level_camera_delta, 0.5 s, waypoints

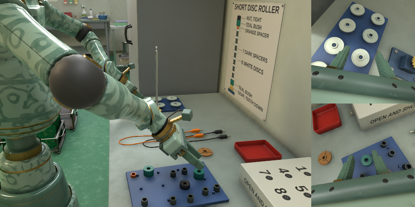R 120 435 654, 72 70 -1, -1 -1 -100, 42. L -65 437 1171, 67 69 27, 38 -1 -92, 63. Base. Camera 501, 0 37 93, 100 0 0

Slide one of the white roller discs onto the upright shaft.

R503535497 L500500500
